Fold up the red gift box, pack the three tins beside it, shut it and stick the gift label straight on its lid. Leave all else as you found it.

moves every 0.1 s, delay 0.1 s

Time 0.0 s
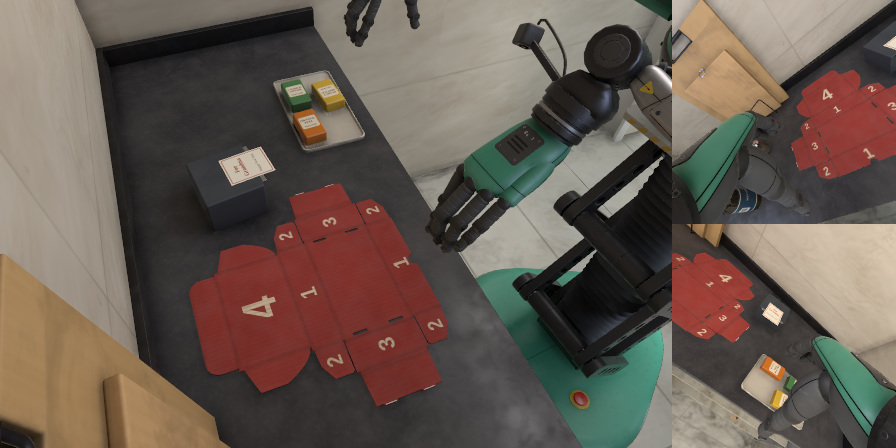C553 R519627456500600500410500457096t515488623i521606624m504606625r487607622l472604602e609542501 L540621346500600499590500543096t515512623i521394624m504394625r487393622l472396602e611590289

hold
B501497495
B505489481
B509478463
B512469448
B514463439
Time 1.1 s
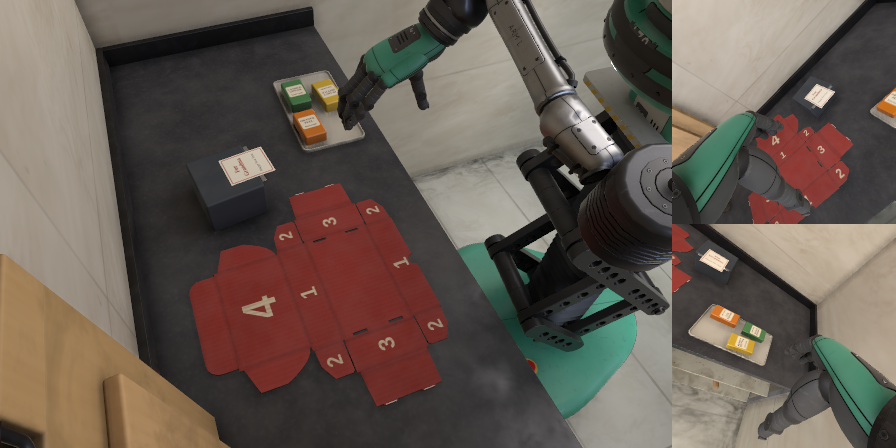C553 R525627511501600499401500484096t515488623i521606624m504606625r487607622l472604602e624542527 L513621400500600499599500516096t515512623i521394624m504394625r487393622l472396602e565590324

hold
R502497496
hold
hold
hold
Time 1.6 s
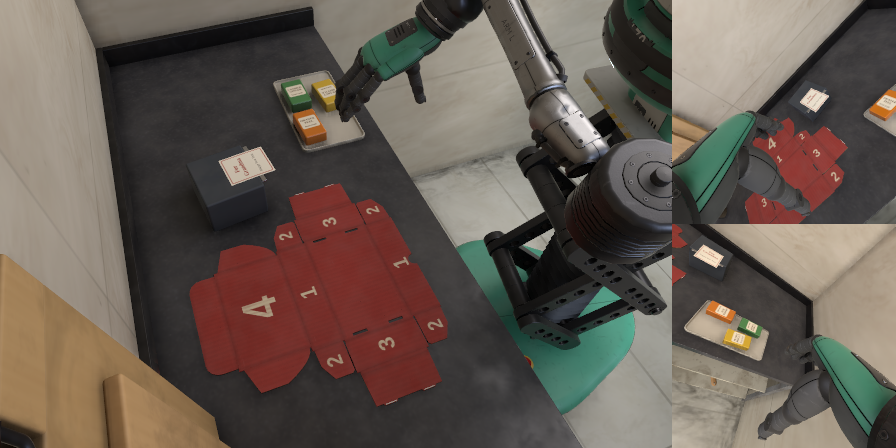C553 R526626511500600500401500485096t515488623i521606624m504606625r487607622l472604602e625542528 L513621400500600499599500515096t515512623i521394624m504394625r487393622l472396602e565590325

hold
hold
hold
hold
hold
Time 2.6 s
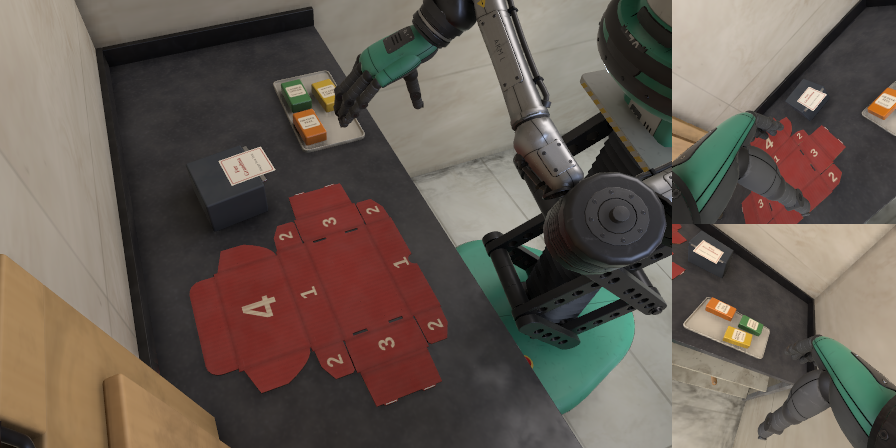C553 R526631512500600500401500485096t515488623i521606624m504606625r487607622l472604602e627552531 L513625401500600499599500515096t515512623i521394624m504394625r487393622l472396602e566612332

Re503508501 L501500499e505528518
hold
hold
hold
hold
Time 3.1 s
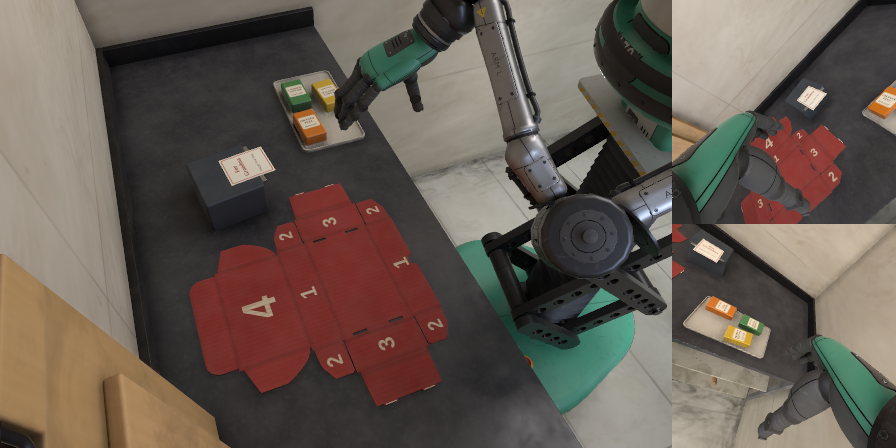C553 R526631511500600500401500485096t515488623i521606624m504606625r487607622l472604602e628554531 L513625400500600499599500515096t515512623i521394624m504394625r487393622l472396602e567619336

Ri499500500m500495500r500499500
Ri497500500m500471496r500482501l500495503
Ri495500500m501447477r501452490l503467506
Ri495500500m502447460r502438461l507440489
Rm502469455r502456449l507443460
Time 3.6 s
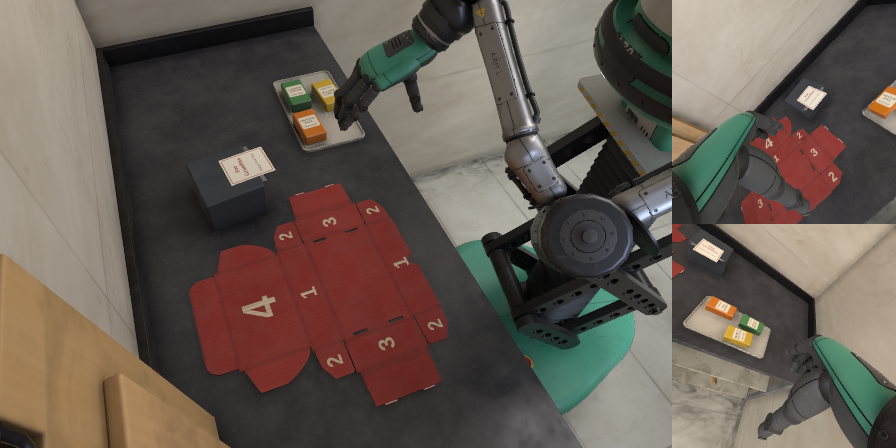C553 R526631512500600500401500485077t515488623i516605624m505554603r488557610l476569608e628554531 L513625400500600499599500515096t515512623i521394624m504394625r487393622l472396602e567619336

Rm501489471l502471455
Rm500499489r501498481
Rm500499497l501501489
Rr500500495l501500495
hold
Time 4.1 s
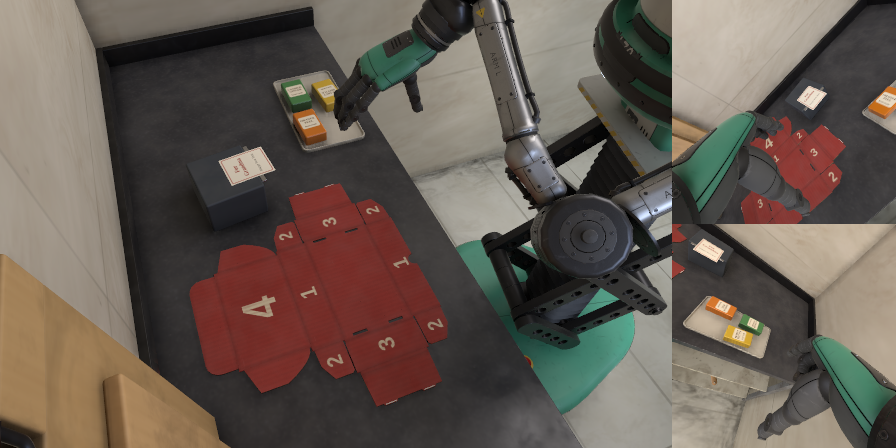C553 R526631512500600500401500485072t515488623i515605624m506543575r490540567l479539561e628554531 L513625400500600499599500515096t515512623i521394624m504394625r487393622l472396602e567619336

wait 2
Li499500500m500505500r500501500
Li497500500m500529496r500518501l500505503
Li496500500m501553477r501548490l503533507
Li495500500m502552460r502562461l507560489
Lm502531456r502544449l507557460
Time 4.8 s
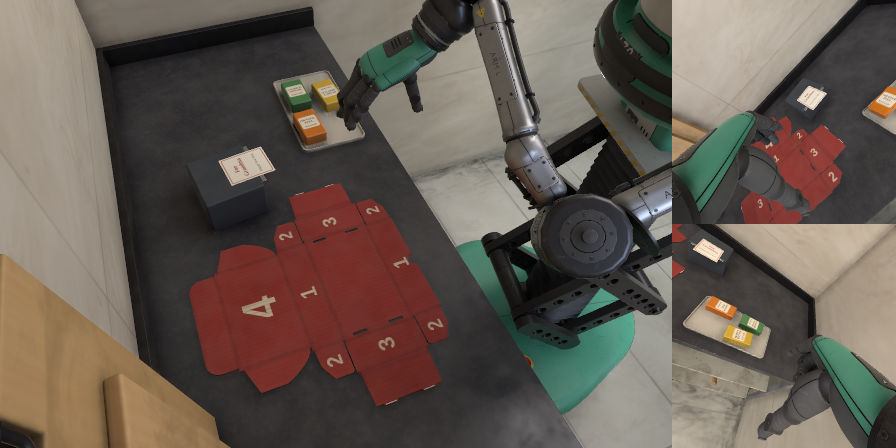C553 R526631512500600500401500485072t515488623i515605624m506543575r490540566l479539559e628554531 L513625400500600499599500515081t515512623i518395624m505437612r488429618l474417609e567619336

Lm501511471r501518462l502530454
Lr501502481l500505469
Ll501499489
Lr500500495l501500496
Lr500500498
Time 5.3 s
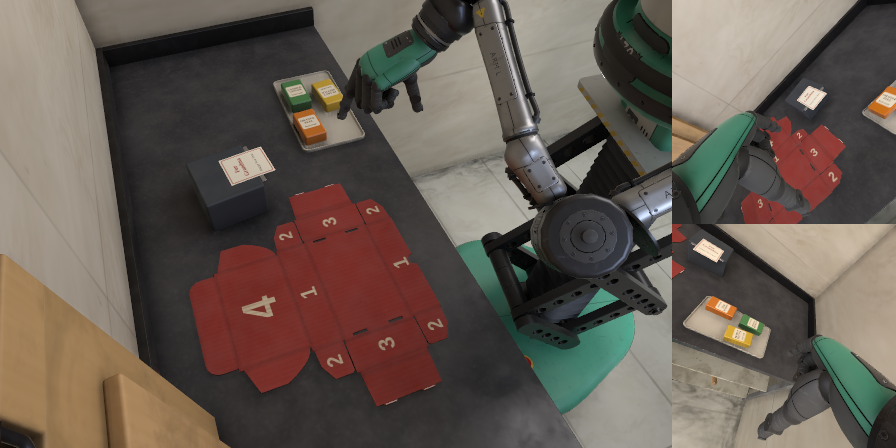C553 R526631512500600500401500485072t515488623i515605624m506543575r490540566l479539559e628554531 L513625400500600499599500515072t515512623i515395624m506457575r490460568l478461561e567619336

hold
Lr500500499
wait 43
R495501490t500505502i500490502 L500502496500502500500
R489504477t500510501i500484500 L500505490500505500500
R486507462500499501500t500511501i500484497 L499508484501510499500
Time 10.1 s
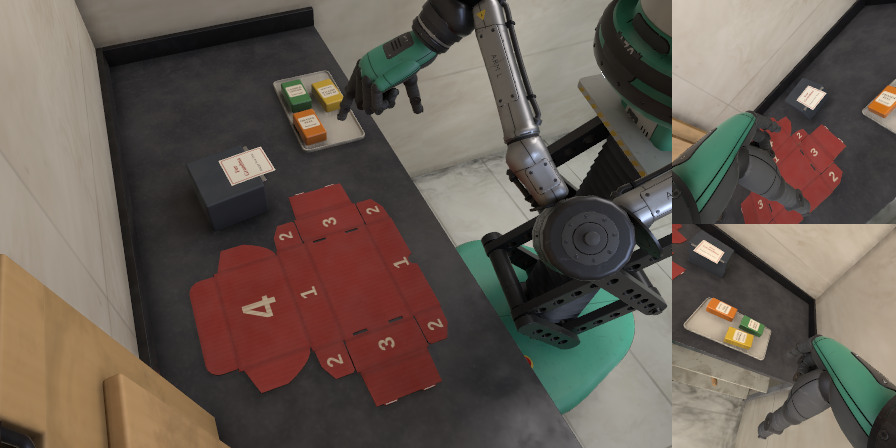C553 R524632507501600500401501485062t515493624i515595625m506543575r490540566l479539559e624554532 L513626399500600499599500512072t515512623i515395624m506457574r490460566l479461560e568620334

R486509452500497502500t500511500i500488490 L497509479501516498500
R489510447499496502500t500510495i501489483 L496511476501518497500
R492511446499497502500t500511489i501491487 L494511474501519498500
R494512445499498502500t500512483i500497492 L493513473502518498500
R495512445500498502500t500508488i500498499 L492514472502517498500
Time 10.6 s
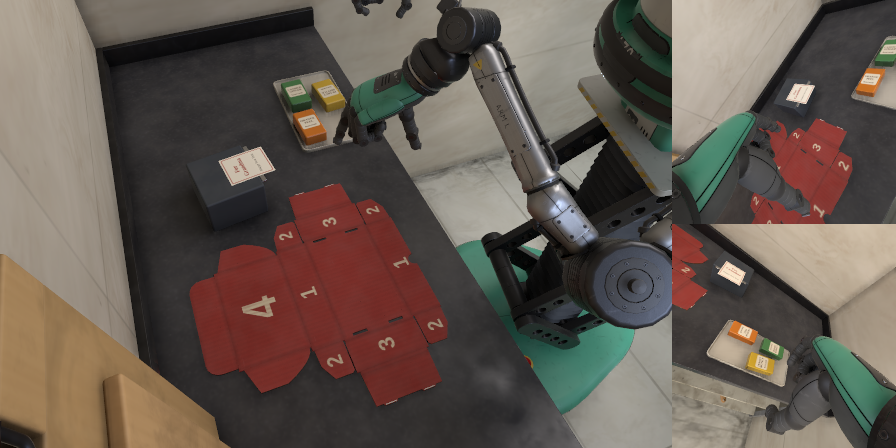C553 R519637483498600499402498480036t516510617i516578608m506543575r490540566l479539559e611561536 L511631388504600500599496483072t515512623i515395624m506457574r490460566l479461560e575622323

R496513446500498502500t500506499i501494499m500500499r500500499 L491515473501517498500
R497513446499498502500t500499500i500499500m500501500r500500501 L490516473501517498500
R498516446499498502500t500503498i500498499r501500500 L490516473501516498500
R498519445500497502500t501509495i501494498m500500497r500500498l500500498e460571477 L490516473501516498500
R499520445t501501497i500501500m500499500r500501500l501500500e461563468 L490516474501516498500
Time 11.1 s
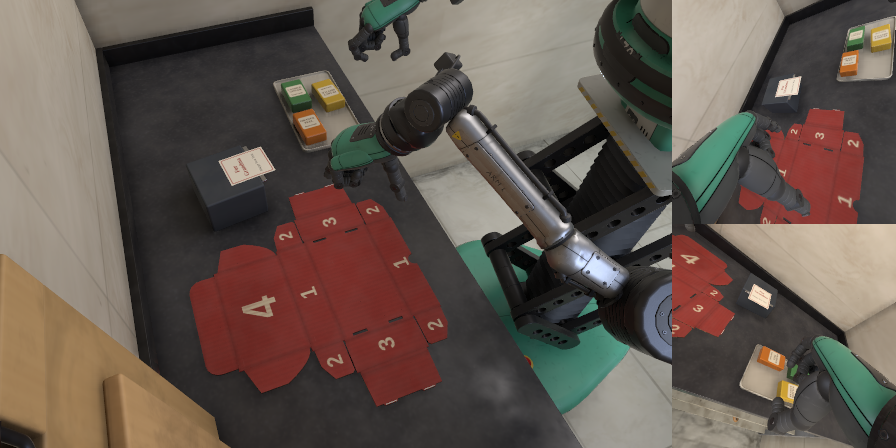C553 R517646451495600498403495476025t516519608i517573607m506544574r490540565l479539559e586601533 L506641372509600500587492451072t515512623i515395624m506457574r490460566l479461560e584622312

R500519444500498502500t500498499m500500501r500500501l500500501 L490517474501515498500
R501519445499498502500 L490517475501515498500
R501519446499497501500 L489517475501515499500
R502519446499497501500 L488517476501515499500
R503519446499498502500 L488518477501516498500
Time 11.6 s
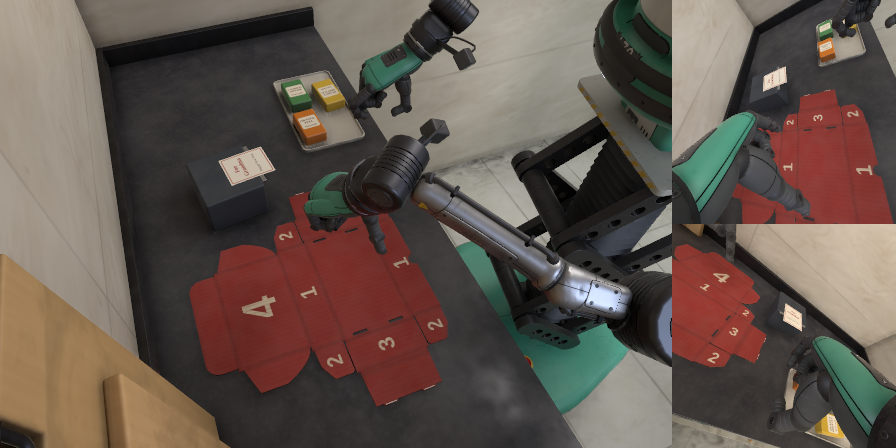C553 R517656422493600498404493472028t516517607i516576607m506544575r490540566l478539560e570625511 L500650359512599499570491429072t515512623i515395624m506457574r490460566l479461560e584621311

R503519446499498502500 L488518478501517498500
R503519446500497502500e486519455 L488519478501517498500
R504519446500497502500e488515455 L487519478500517499500
R506519447499497502500e492514456 L487519479500516499500
R509522449499497502500e497514458 L489521482500514498500
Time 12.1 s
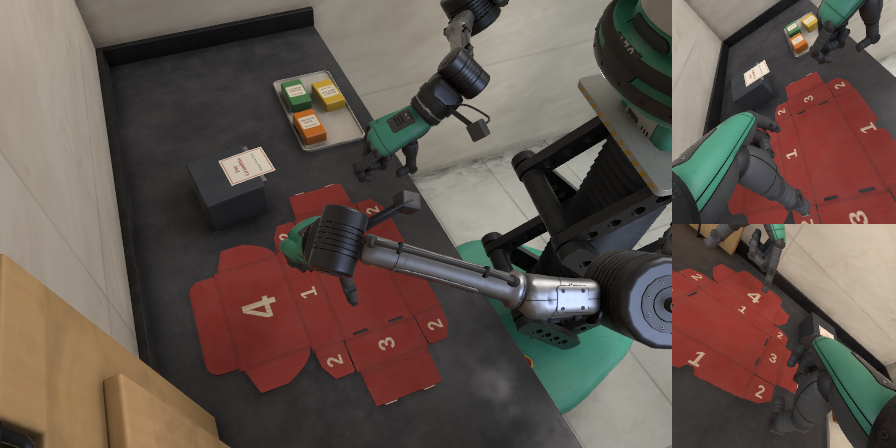C553 R519667393490599497406490467028t516517607i516576607m506544575r490540566l479539560e564636486 L493660347516599497545490411072t515512623i515395624m506457574r490460566l479461560e576617318

R512523453e500512462 L491521485500511499500
R514521465499499501500 L494518489500506500500
R514518478 L498514493
R510510490 L500508497
R504503497
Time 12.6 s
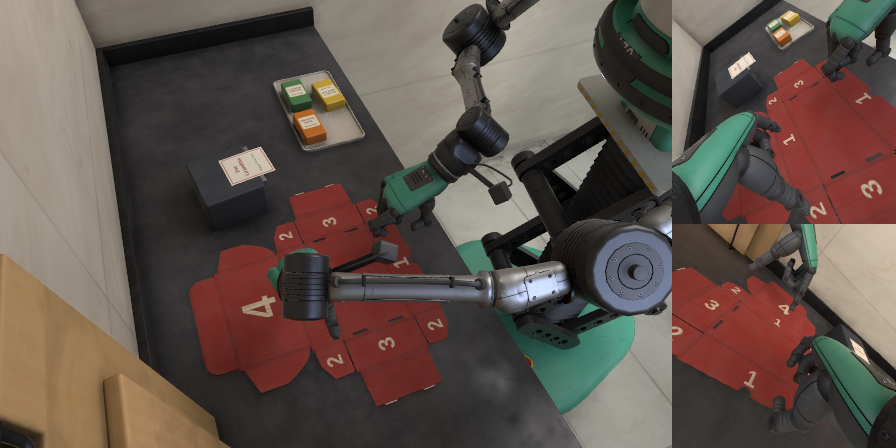C553 R525676377489599496407488465028t516517607i516576607m506544575r490540566l479539560e565641473 L490668342516599496535490407072t515512623i515395624m506457574r490460566l479461560e570615323

L500500500
hold
hold
hold
hold
hold
R500500500
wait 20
R502510497 L498514502
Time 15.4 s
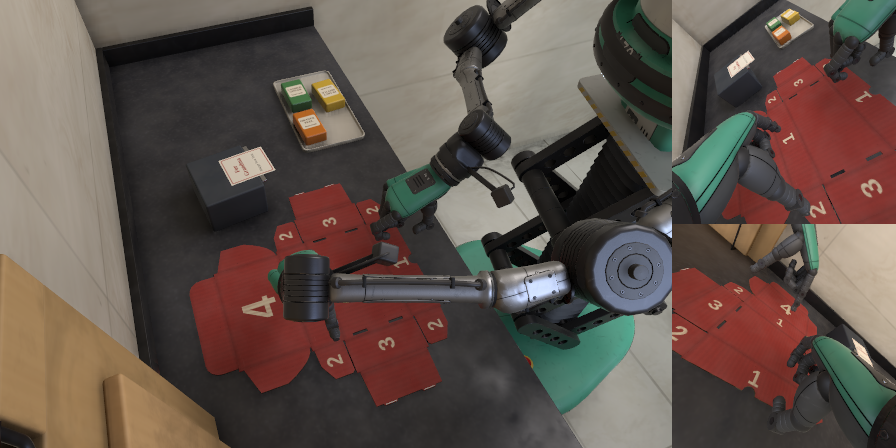C553 R525676377489599496407488465028t516517607i516576607m506544575r490540566l479539560e565641473 L490668342516599495535490407072t515512623i515395624m506457574r490460566l479461560e571615323

R504521495 L497527503500501500500
R503524496 L498530502
R501520499 L499524500
R499514500 L500520500
R499510500 L500517500
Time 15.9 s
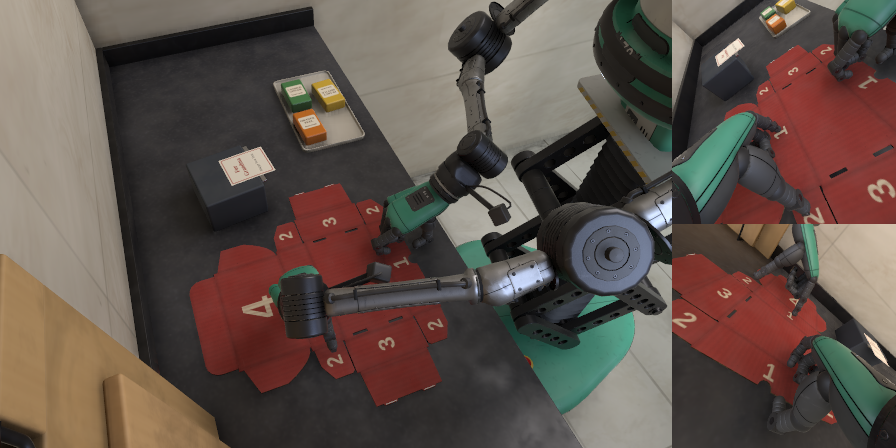C553 R525686376489599496407488465028t516517607i516576607m506544575r490540566l479539560e568643471 L489681343517599496535490407072t515512623i515395624m506457574r490460566l479461560e567615331

R499506500 L500513500
R498505499 L501514500
R495506498 L501514500
R491506497t501500500
R489506497
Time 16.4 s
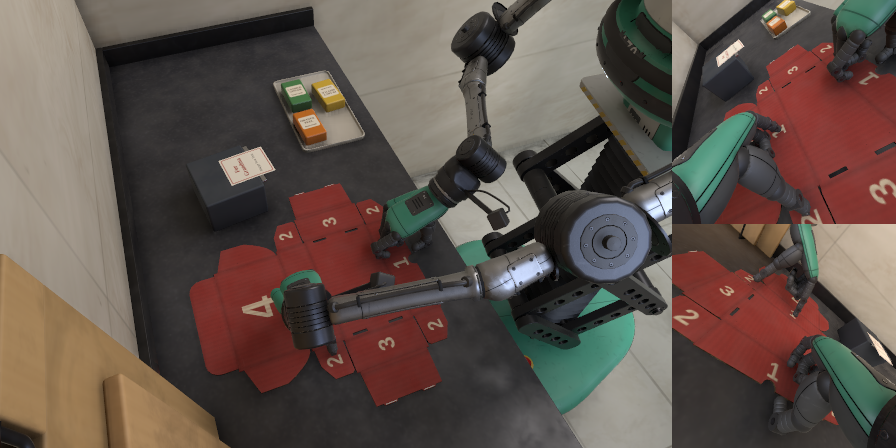C553 R525687375489599496407488465028t515517607i516576607m506544575r490540566l479539560e568643470 L490682342514599499535494406072t515512623i515394624m506457574r490460566l479461560e566614332

R489505498t502500500
R491505499e496497500
R491504499t503502499
R492502500
R493498500
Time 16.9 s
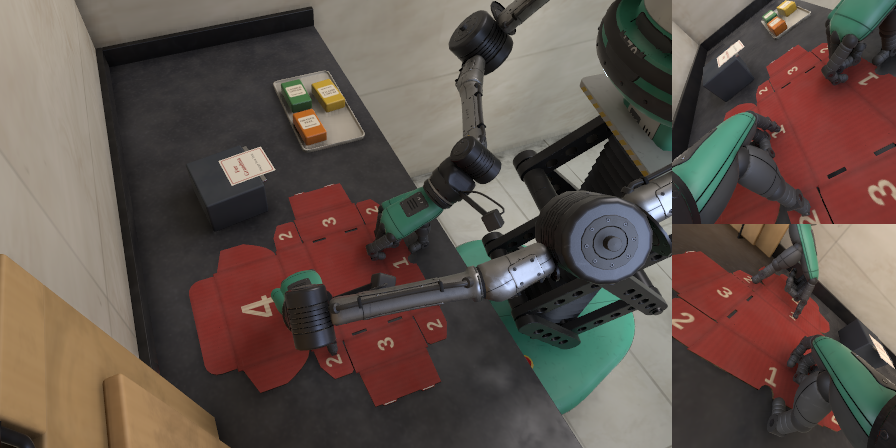C553 R523687374489599496407489465030t516515607i516576607m506544575r490540566l479539560e566642470 L489682343514599499535495406072t515512623i515394623m506457574r490460566l479461560e566614332

R493490499t502504498
R493482498t501504498
R492475497t500504498
R490471497t499504498 Li502504501
R486467495 Li503505502
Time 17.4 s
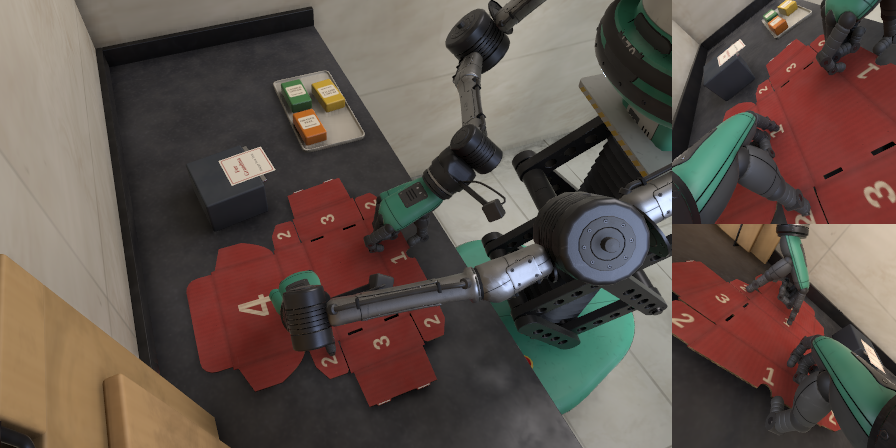C553 R522678374489599496407488465029t518516607i516576607m506544575r490540566l479539560e564640469 L489682343513599499535494407073t515512623i513392622m506457574r490460566l479461560e566614332

R482466494 Li503506502
R478466493t499504497e485485490 Li504508503
R475468492t499505497 L502512500i504510503
R472472491t499505497 Li505511504
R470476491 Li505513504
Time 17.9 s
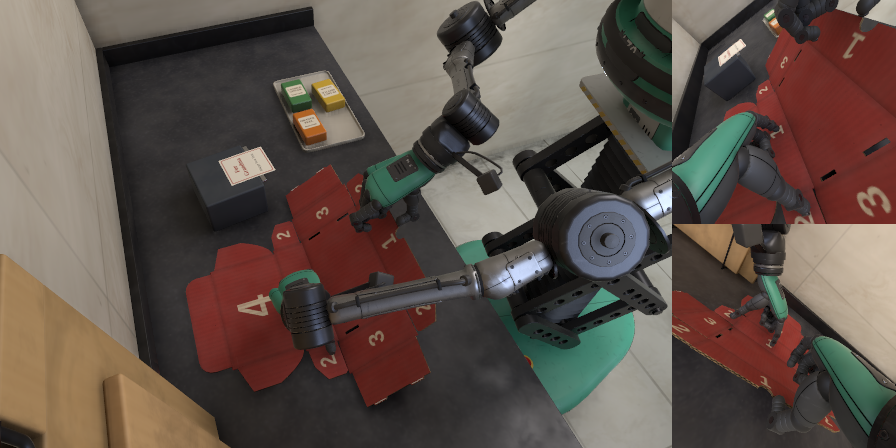C553 R513660371489599496407488465027t516518606i516576607m506544575r490540566l479539560e557633464 L489682343513599499536494407072t515512623i513393622m506457574r490460566l479461560e566613333

R469481491t499503498 Li505514505
R473488492 Li506515505
R491504499t499500499
R510520506t500499500
R520531510t500498501
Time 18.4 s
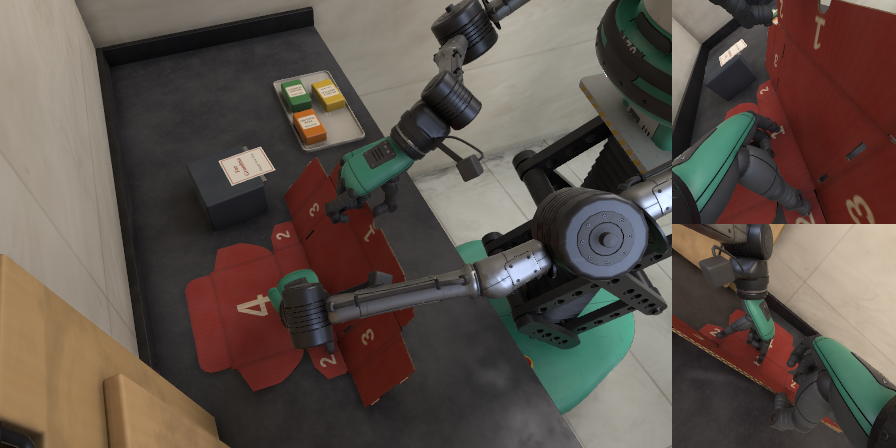C553 R509655369489599496407488465024t516520605i516576607m506544575r490540566l479539560e556631461 L488682343513599499536495407072t515512623i514395624m506457574r490460566l479461560e566613333

R521536510t500498501e512516518 Li505514504
R519537510t500498500
R519534509
R521528509 L505513498495501496500i505513503
R523522509
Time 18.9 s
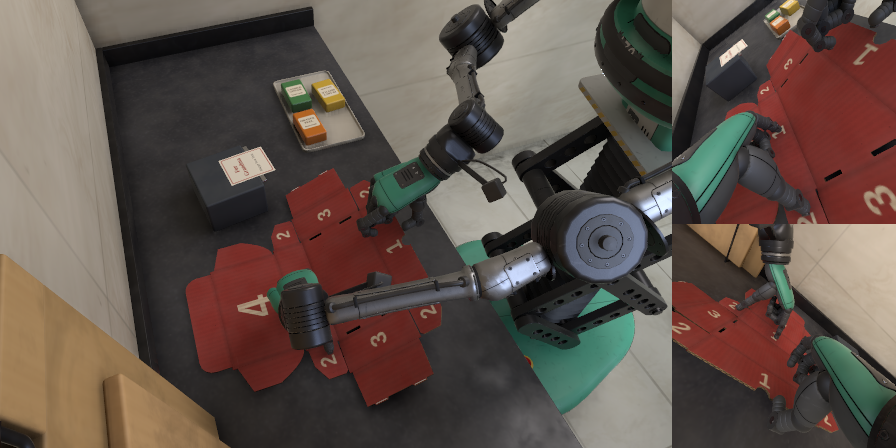C553 R521671374489599496407488465027t516518606i516576607m506544575r490540566l479539560e562639469 L488682343513599500536495407071t515512623i517395624m506457574r490460566l479461560e566614332

R515513506t500499500 Li503513503
R506505502
R500501500
Li503513504
Li502513504
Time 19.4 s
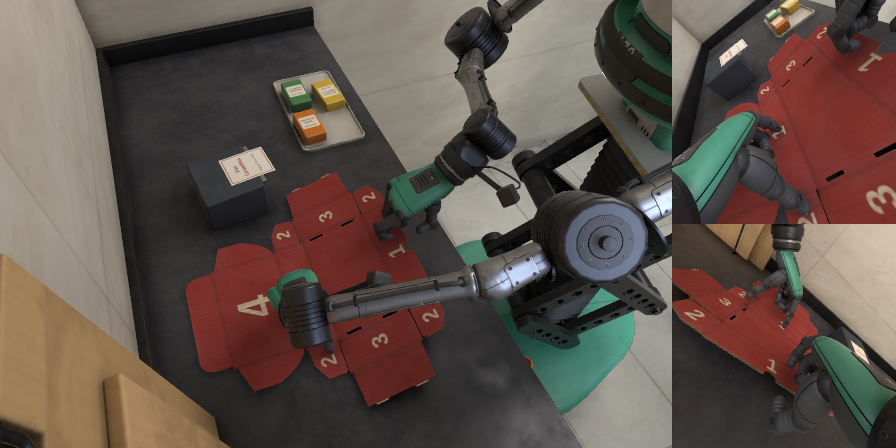C553 R526674375488599496407488465028t516517606i516576607m506544575r490540566l479539560e565641471 L488682343513599499536495407071t515512623i517395624m506457574r490460566l479461560e566614332

hold
R498501500
R497501499 Li502513503
hold
hold
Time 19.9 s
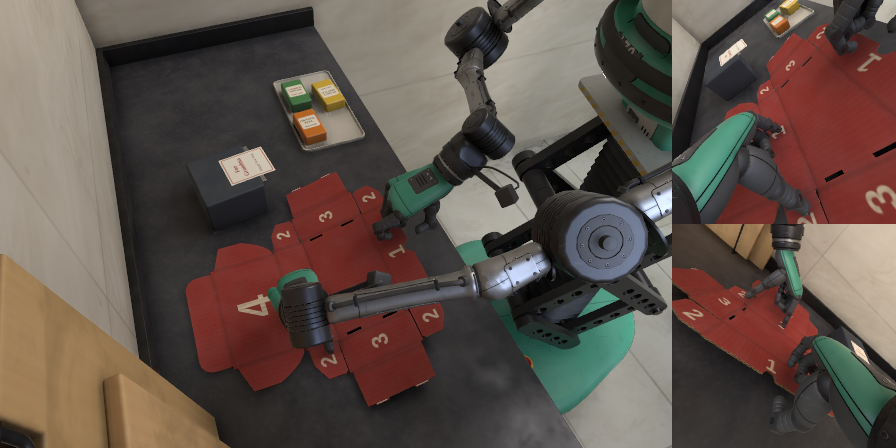C553 R525674375488599496407488465028t516517606i516576607m506544575r490540566l479539560e565641471 L488682343513599499536494407071t515512623i516396624m506457574r490460566l479461560e566614332

hold
hold
hold
Li502513503
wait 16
R496506499498501504500 Li502513503
R493512498497502509500
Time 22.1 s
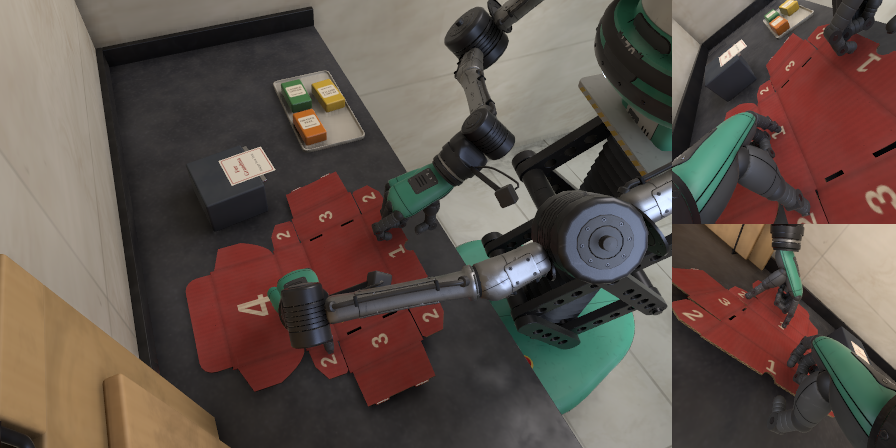C553 R525675375486599495407485466028t516517606i516576607m506544575r490540566l479539560e565641471 L488682343513599499536495407071t515512623i515395624m506457574r490460566l479461560e566614332

R490512496496501510500
R487508495497500509500e500500501
R485506495497500507500e498498499
R485504495498500506500 L504512498
R489505496498500505500 L502504498495502496500
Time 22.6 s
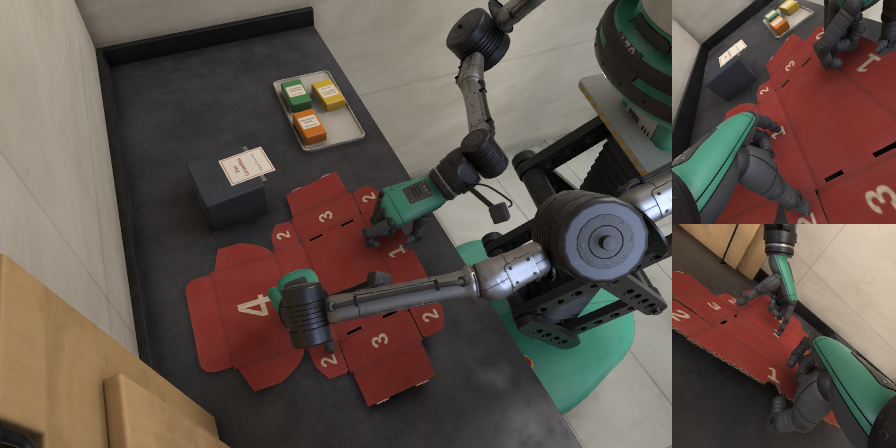C553 R518679373471595490410470468028t516517606i516576607m506544575r490540566l479539560e566641471 L488682343514599499535495407071t515512623i515395624m506457574r490460566l479461560e566614333

R493506497498500504500 L500495497
R497504498499500502500 L504486497496502497500
L510479497
R501500500 L523480496i498492499
L532485496i498488497e537520459
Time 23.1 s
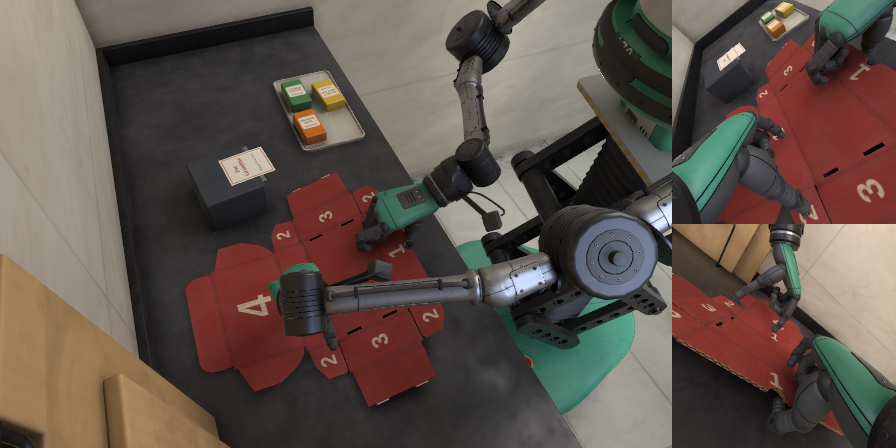C553 R516680372468594489411466469028t516517606i516576607m506544575r490540566l479539560e566642471 L492675342516599495533490406066t515512623i517406627m506457574r490460566l479461560e572618324

L537494498i498489497e539518463
L536502500
L525511500
L513519500
L506521500
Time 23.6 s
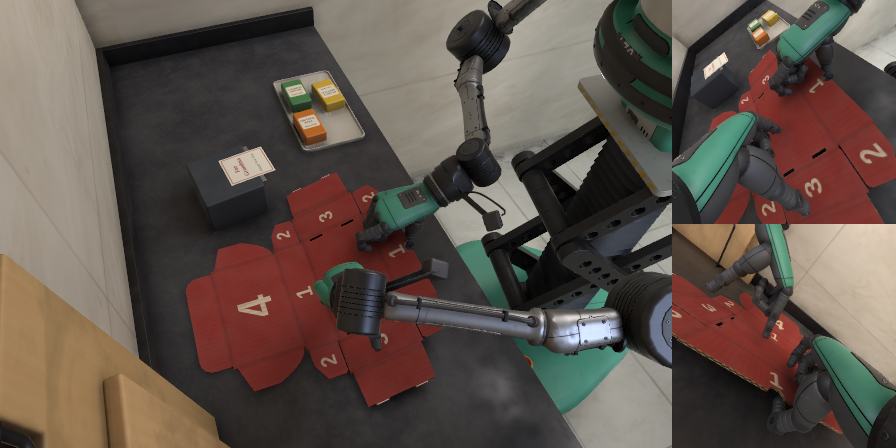C553 R516680372468594489411466469028t516517606i516576607m506544575r490540566l479539560e566642471 L507677341516599495533490406070t515512623i515397624m506457574r490460566l479461560e586625312

L503521500500500500500
Rt500501500 L503521500i500498499
R499498499 L503524500
R496494497500500499500 L502523501
R491490496500500498500t500503497
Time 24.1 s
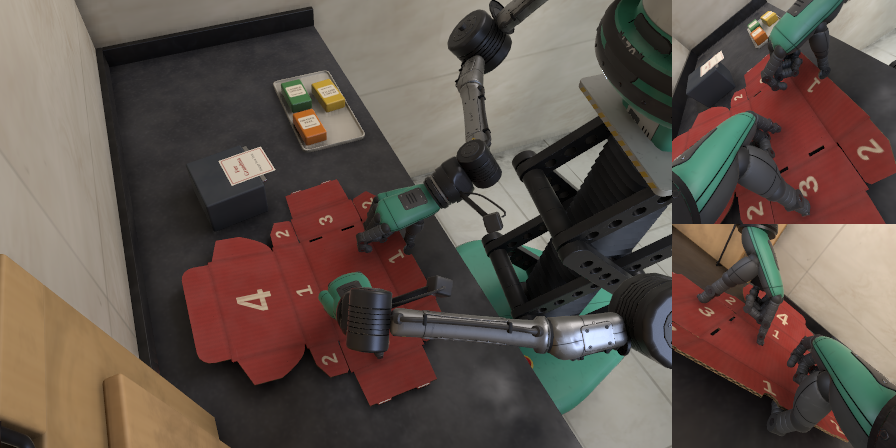C553 R516681372468594489411466469030t516515609i516576607m506544575r490540566l479539560e566642471 L507682341514599499533495406071t515512623i516395624m506457574r490460566l479461560e587627313

R488489495501500496500
R486491495502500495500 Li499498499
R484493494502500495500t501503496
R483496494502500495500t501503496
R482498494502500494500 Li500498499
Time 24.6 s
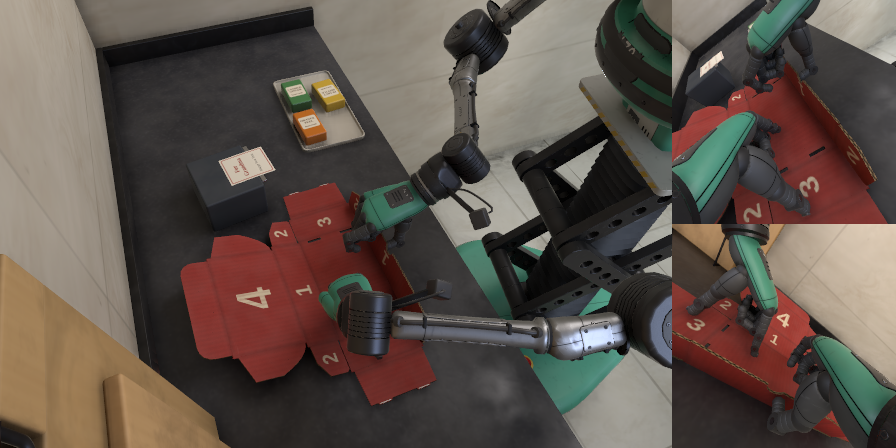C553 R510677370474596491410472468028t516517606i516576607m506544575r490540566l479539560e563639466 L507682341513599500533495406071t515512623i515395624m506457574r490460566l479461560e587627313

R482502495502501494500t500502497
R482506495502501495500e493492489
R483509496502500495500e493492490
R485510497502500496500t499500499
R486511498501500497500t499499499 Li501498499
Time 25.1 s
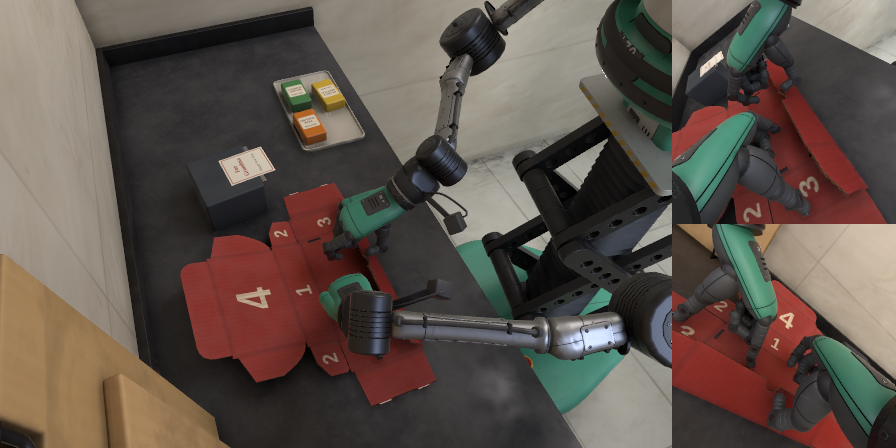C553 R503679367482598494407481467025t517520605i516576607m506544575r490540566l479539560e560636461 L507682341513599499533495406071t515512623i515395624m506457574r490460566l479461560e588627313

R489509499t499499499
R493507501t499499499
R500503503 L501515500
R508498506
R516497509t499499499
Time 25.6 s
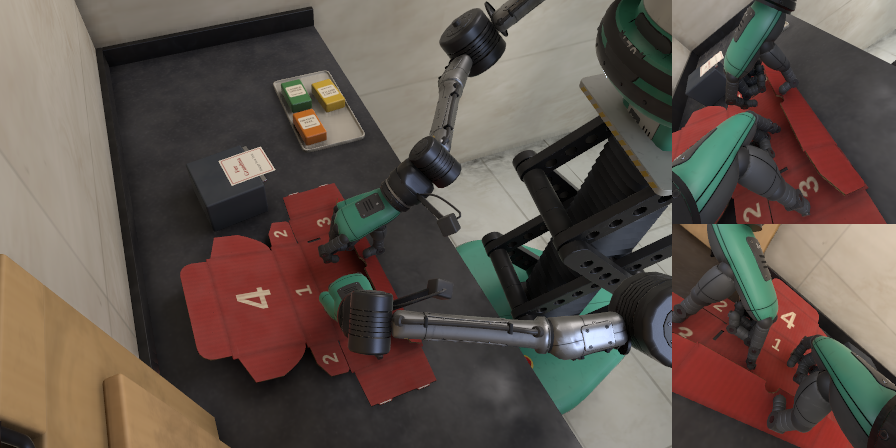C553 R504678367483598493407482467026t516519606i516576607m506544575r490540566l479539560e560636461 L507682341513599500534495406072t515512623i516395624m506457574r490460566l479461560e588627313

R522500511t499499500i500498501 L502513501i501497498
R526506515500500501500t500499500i500495500 L502503501
R527510517500500502500t500499500e510509522 L502490501t500498501i500501500
R519508512500501502500i501495500e507505516 L499478500t500493501i500508501
Ri500495500 L496468497497499499500t500488501i500512501
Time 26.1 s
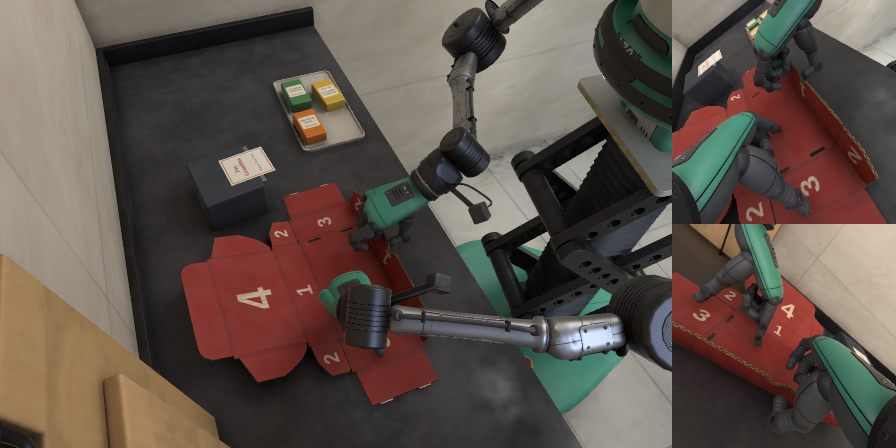C553 R516680374480598493408479468024t516518606i517571607m506544575r490540566l479539560e564640470 L507678341516599496533491406068t515510623i516398625m506457574r490460566l479461560e587626312

R502500501i500495500 L493464487498490500500t500486501i500512500
Ri500495500 L490463477498479501500i500512492
Ri501495500 L489469475499476502500i500511487
Ri501495500 L490477480499480502500t500499497i500504492
Ri501495500 L494488489499488501500t500496493i500502494
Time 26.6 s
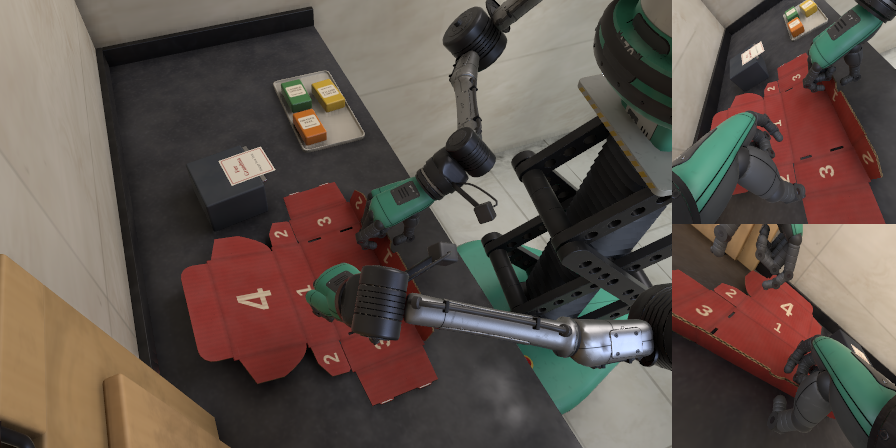C553 R516680374480598493408479468021t516518606i518563608m506544575r490540566l479539560e564640470 L503662332515599498560490421043t515496624i516418615m506457574r490460566l479461560e590621306

Ri500495500 Lt500495492
Ri500495500 Lt500497493
Ri500495500 Lt499496492
Ri501495500 Lt500496499i500503499
Ri501495500 Lt499500500i499500500
